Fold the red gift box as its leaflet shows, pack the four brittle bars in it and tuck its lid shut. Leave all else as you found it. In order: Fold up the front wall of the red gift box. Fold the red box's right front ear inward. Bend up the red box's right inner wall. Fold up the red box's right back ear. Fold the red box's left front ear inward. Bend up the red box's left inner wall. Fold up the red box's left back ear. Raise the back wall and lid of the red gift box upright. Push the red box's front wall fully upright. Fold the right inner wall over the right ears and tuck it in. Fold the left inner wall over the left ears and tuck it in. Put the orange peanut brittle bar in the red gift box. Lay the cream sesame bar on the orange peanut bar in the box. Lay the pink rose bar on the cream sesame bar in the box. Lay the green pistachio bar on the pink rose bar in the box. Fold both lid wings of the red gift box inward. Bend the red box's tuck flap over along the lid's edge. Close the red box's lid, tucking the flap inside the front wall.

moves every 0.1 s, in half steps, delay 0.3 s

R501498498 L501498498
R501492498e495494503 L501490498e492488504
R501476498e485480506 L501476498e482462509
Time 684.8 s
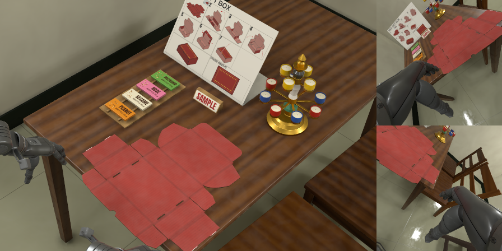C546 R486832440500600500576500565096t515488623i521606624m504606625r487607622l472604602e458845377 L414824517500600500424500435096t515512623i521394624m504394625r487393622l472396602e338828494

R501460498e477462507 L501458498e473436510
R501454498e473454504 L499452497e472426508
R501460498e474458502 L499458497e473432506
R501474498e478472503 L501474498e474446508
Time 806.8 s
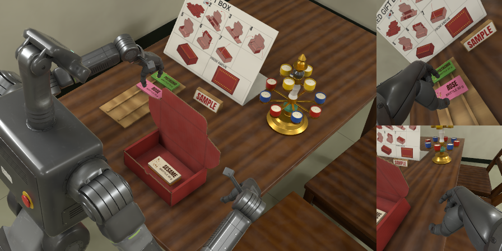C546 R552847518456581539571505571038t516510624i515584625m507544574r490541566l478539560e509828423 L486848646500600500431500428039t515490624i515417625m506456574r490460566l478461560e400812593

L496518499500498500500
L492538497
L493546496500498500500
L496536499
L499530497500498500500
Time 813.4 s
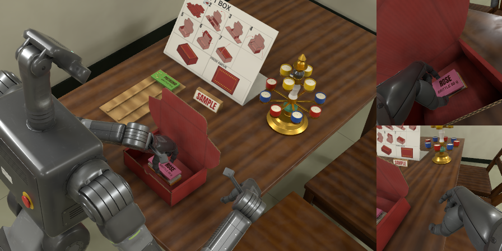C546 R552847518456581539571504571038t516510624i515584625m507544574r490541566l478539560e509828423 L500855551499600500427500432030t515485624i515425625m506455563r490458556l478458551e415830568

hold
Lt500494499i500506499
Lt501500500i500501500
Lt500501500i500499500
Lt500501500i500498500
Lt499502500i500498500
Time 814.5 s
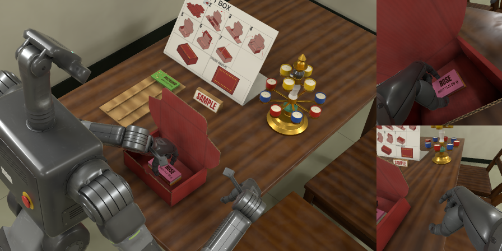C546 R552847518456581539571504571038t516510624i515584625m507544574r490541566l478539560e509828423 L500857551500600500427500432035t515488624i515421625m506455563r490458556l478458551e414831567

L497472501m500500505r500500504
L494422504r500499503l500500502e528482516
L479394520497500503500m500500502r500500502e528474530
L453402547490500511500r500500502l500500502
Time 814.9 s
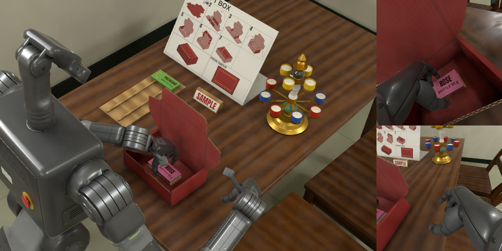C546 R552847518456581539571504571038t516510624i515584625m507544574r490541566l478539560e509828423 L500857551500600500427500432039t515490624i515417625m506456570r490460562l478460556e414831567

L422434575484500518500
L404462592484500518500
L396484603487500515500l501501501
L396494604490500511500
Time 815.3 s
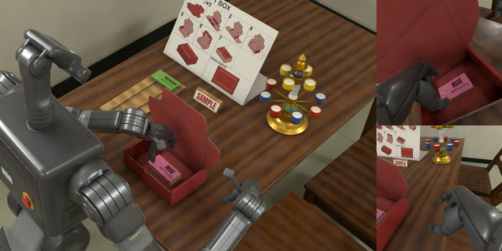C546 R552847518456580539571504571038t516510624i515584625m507544574r490541566l478539560e509828423 L494839556495600496427494432038t515490624i515417625m506456574r490460565l478460558e415826575

L403498609493500508500e383466548
L415500615496500505500
L435502626500500500500
L460504634506500494500
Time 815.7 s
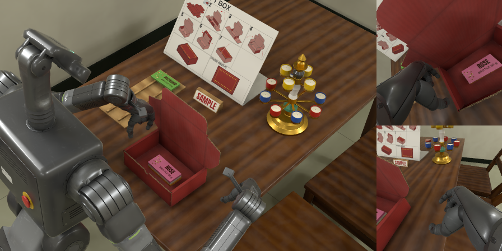C546 R552847518456581539571504571038t516510624i515584625m507544574r490541566l478539560e509828423 L474836575487598487428481433038t515490624i515417625m506456574r490459566l479461560e394822585

L484506638512500489500
L506510639513500487500
L532512637512498489500
L562516630509496491500
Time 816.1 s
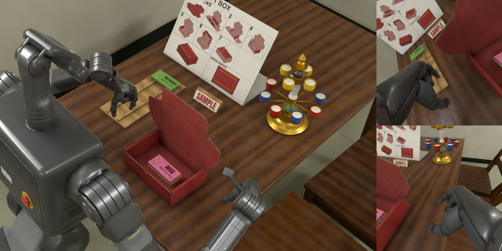C546 R552847518456581539571504571038t516510624i515584625m507544574r490541566l478539560e509828423 L463836597487598487428482433038t515490624i515417625m506456574r490459566l479461560e379815589

L583518624509494492500
L597520621509494492500
L601518616509494492500
L603518614508496494500
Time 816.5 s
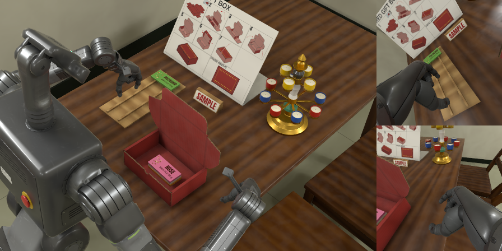C546 R552847518456581539571504571038t516510624i515584625m507544574r490541566l478539560e509828423 L468839624494600494428491431038t515490624i515417625m506456574r490459566l479461560e381812592

L593522600508496496500
L582528582506498496500
L556524552505498497500
L530512523
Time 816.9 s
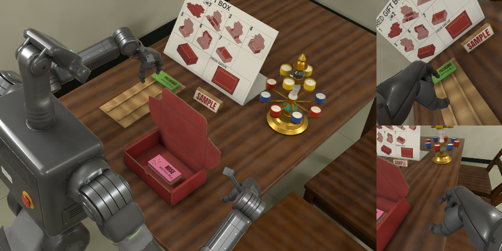C546 R552847518456581539571504571038t516510624i515584625m507544574r490541566l478539560e509828423 L487843648498600497430497428038t515490624i515417625m506456574r490459566l479461560e403809595

hold
hold
hold
hold
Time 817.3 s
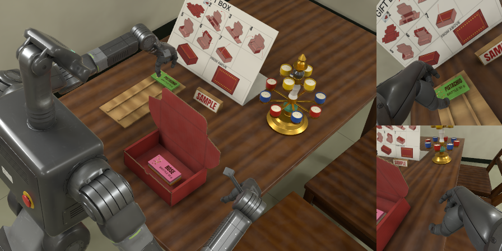C546 R552847518456581539571505571038t516510624i515584625m507544574r490541566l478539560e509828423 L499848661500600499431499427038t515490624i515417625m506456574r490459566l479461560e420802596

hold
L501498498
L501498496
hold
L501496498
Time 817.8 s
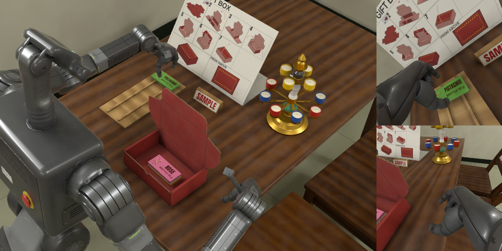C546 R552847518456581539571505571038t516510624i515584625m507544574r490541566l478539560e509828423 L499848661500600500431500427038t515490624i515417625m506456574r490459566l479461560e420802595

hold
hold
L495520496500498500500
L489538494500496500500
L490546492
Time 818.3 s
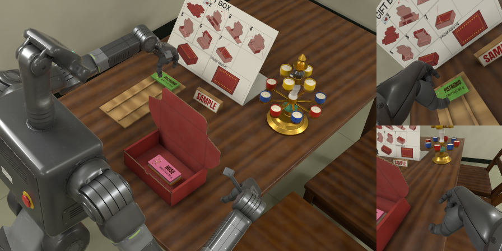C546 R552847518456581539571505571038t516510624i515584625m507544574r490541566l478539560e509828423 L499848660500600500431500427038t515490624i515417625m506456574r490459566l479461560e420802595

L495534496
L497528497
L498526499
L498514499
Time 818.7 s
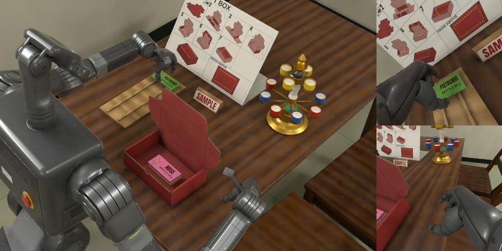C546 R552847518456581539571505571038t516510624i515584625m507544574r490541566l478539560e509828423 L498854660500600500433500426038t515490624i515417625m506456574r490459566l479461560e420804594

hold
hold
hold
hold
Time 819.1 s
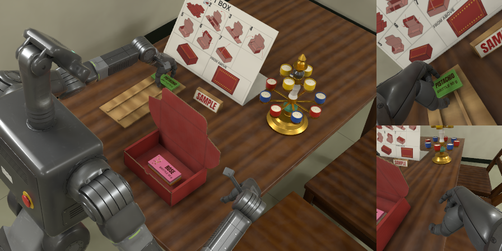C546 R552847518456581539571505571038t516510624i515584625m507544574r490541566l478539560e509828423 L498859660500600500433500426038t515490624i515417625m506456574r490459566l479461560e420806593

hold
L497496501
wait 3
Lt499497500i500503500
Lt499495500i500505500
